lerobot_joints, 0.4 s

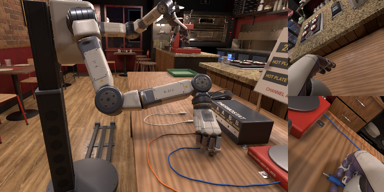R joints 8 34 15 86 -7 -102 84, 413 -614 -4, 0 0 -100, -31 -95 0, 9, tips 18 30 106, 18 65 107, 6 43 75, -10 40 66, -22 39 60. L joints 88 4 -66 78 47 -98 63, 622 -63 329, 0 0 -100, -100 0 0, 96, tips 15 12 123, 21 -106 124, 4 -106 125, -13 -107 122, -28 -104 102. Torso joints 727. Base. Camera 29 -988 347, 35 88 -32, 93 -36 2
{"right_j1.pos": 8.4, "right_j2.pos": 34.0, "right_j3.pos": 15.1, "right_j4.pos": 86.1, "right_j5.pos": -7.2, "right_j6.pos": -102.4, "right_j7.pos": 84.3, "right_grip.pos": 9, "right_thumb_x.pos": 17.8, "right_thumb_y.pos": 29.8, "right_thumb_z.pos": 106.4, "right_index_x.pos": 17.7, "right_index_y.pos": 64.5, "right_index_z.pos": 107.3, "right_middle_x.pos": 6.2, "right_middle_y.pos": 43.2, "right_middle_z.pos": 74.6, "right_ring_x.pos": -9.6, "right_ring_y.pos": 40.2, "right_ring_z.pos": 66.1, "right_little_x.pos": -21.7, "right_little_y.pos": 39.4, "right_little_z.pos": 59.5, "left_j1.pos": 87.8, "left_j2.pos": 3.7, "left_j3.pos": -66.0, "left_j4.pos": 78.3, "left_j5.pos": 47.1, "left_j6.pos": -98.3, "left_j7.pos": 62.8, "left_grip.pos": 100, "left_thumb_x.pos": 15.1, "left_thumb_y.pos": 12.0, "left_thumb_z.pos": 123.1, "left_index_x.pos": 21.1, "left_index_y.pos": -105.7, "left_index_z.pos": 124.2, "left_middle_x.pos": 4.0, "left_middle_y.pos": -106.2, "left_middle_z.pos": 125.3, "left_ring_x.pos": -12.5, "left_ring_y.pos": -106.9, "left_ring_z.pos": 121.6, "left_little_x.pos": -28.1, "left_little_y.pos": -104.4, "left_little_z.pos": 102.2, "t1.pos": 727.4, "forward.pos": 0.0, "left.pos": 0.0, "turn_left.pos": 0.0}

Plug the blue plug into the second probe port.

{"right_j1.pos": 8.4, "right_j2.pos": 33.9, "right_j3.pos": 15.0, "right_j4.pos": 86.0, "right_j5.pos": -7.1, "right_j6.pos": -102.4, "right_j7.pos": 84.3, "right_grip.pos": 1, "right_thumb_x.pos": 17.8, "right_thumb_y.pos": 33.8, "right_thumb_z.pos": 106.4, "right_index_x.pos": 18.8, "right_index_y.pos": 57.6, "right_index_z.pos": 107.7, "right_middle_x.pos": 6.3, "right_middle_y.pos": 43.3, "right_middle_z.pos": 75.1, "right_ring_x.pos": -9.7, "right_ring_y.pos": 40.5, "right_ring_z.pos": 65.6, "right_little_x.pos": -21.6, "right_little_y.pos": 39.5, "right_little_z.pos": 59.5, "left_j1.pos": 87.8, "left_j2.pos": 3.7, "left_j3.pos": -66.0, "left_j4.pos": 78.2, "left_j5.pos": 47.1, "left_j6.pos": -98.3, "left_j7.pos": 62.8, "left_grip.pos": 100, "left_thumb_x.pos": 15.1, "left_thumb_y.pos": 12.0, "left_thumb_z.pos": 123.1, "left_index_x.pos": 21.1, "left_index_y.pos": -105.7, "left_index_z.pos": 124.2, "left_middle_x.pos": 4.0, "left_middle_y.pos": -106.2, "left_middle_z.pos": 125.3, "left_ring_x.pos": -12.5, "left_ring_y.pos": -106.9, "left_ring_z.pos": 121.6, "left_little_x.pos": -28.1, "left_little_y.pos": -104.4, "left_little_z.pos": 102.2, "t1.pos": 727.3, "forward.pos": 0.1, "left.pos": 0.2, "turn_left.pos": 0.0}
